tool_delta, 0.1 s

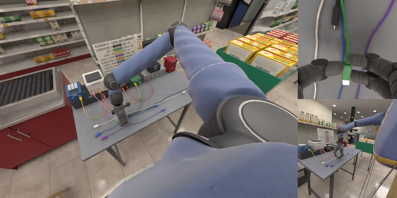R -208 741 407, -7 100 -5, 58 0 -81, 7, tips 0 -17 157, 15 10 160, -15 15 160. Base. Head -36 50. Camera 784, 0 77 64, 100 0 0

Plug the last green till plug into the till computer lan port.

R541489478500500517493t500512494i500489494m500489494 B500500500
